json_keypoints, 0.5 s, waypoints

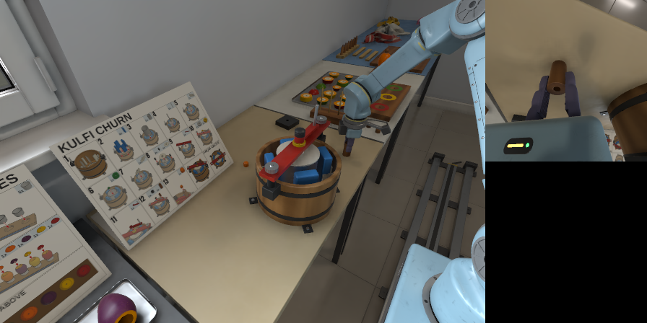R 433 -367 39, 0 0 -100, -50 86 0, 23. Base. Camera 243 393 564, 52 -59 -62, -78 -62 -6
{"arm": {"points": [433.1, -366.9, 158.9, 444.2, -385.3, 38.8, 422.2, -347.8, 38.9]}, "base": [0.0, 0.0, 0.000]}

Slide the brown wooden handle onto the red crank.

{"arm": {"points": [451.6, -283.8, 330.9, 456.6, -288.9, 210.6, 446.0, -270.9, 211.2]}, "base": [0.1, -0.2, 0.000]}
